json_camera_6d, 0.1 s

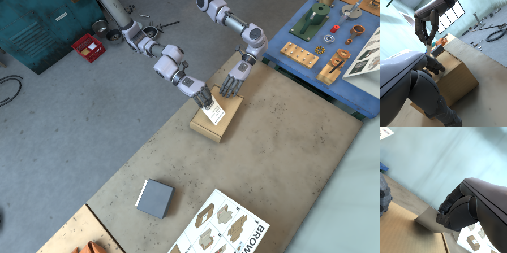R 76 -106 724, 56 63 53, 56 18 -81, 0, tips 16 40 124, 21 50 125, 5 50 125, -11 49 120, -28 48 109. L 188 -190 852, -20 63 75, 60 -53 60, 96, tips 15 12 123, 26 -102 125, 5 -107 126, -16 -106 122, -40 -102 103. Base. Camera 802, -5 -35 -93
{"right": {"position": [0.076, -0.106, 0.724], "rotation": [0.608, -0.752, 0.254, 0.559, 0.178, -0.810], "gripper": 0.000, "thumb": [0.016, 0.040, 0.124], "index": [0.021, 0.050, 0.125], "middle": [0.005, 0.050, 0.125], "ring": [-0.011, 0.049, 0.120], "little": [-0.028, 0.048, 0.109]}, "left": {"position": [0.188, -0.190, 0.852], "rotation": [-0.778, -0.569, 0.267, 0.595, -0.531, 0.603], "gripper": 0.096, "thumb": [0.015, 0.012, 0.123], "index": [0.026, -0.102, 0.125], "middle": [0.005, -0.107, 0.126], "ring": [-0.016, -0.106, 0.122], "little": [-0.040, -0.102, 0.103]}, "base": [0.000, 0.000, 0.000]}

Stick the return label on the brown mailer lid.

{"right": {"position": [0.080, -0.108, 0.711], "rotation": [0.597, -0.760, 0.257, 0.564, 0.170, -0.808], "gripper": 0.000, "thumb": [0.018, 0.055, 0.118], "index": [0.020, 0.040, 0.120], "middle": [0.005, 0.045, 0.122], "ring": [-0.011, 0.049, 0.121], "little": [-0.028, 0.048, 0.109]}, "left": {"position": [0.186, -0.191, 0.862], "rotation": [-0.775, -0.576, 0.259, 0.602, -0.550, 0.578], "gripper": 0.087, "thumb": [0.015, 0.012, 0.123], "index": [0.024, -0.091, 0.127], "middle": [0.005, -0.101, 0.127], "ring": [-0.016, -0.106, 0.121], "little": [-0.039, -0.102, 0.104]}, "base": [0.000, 0.000, 0.000]}
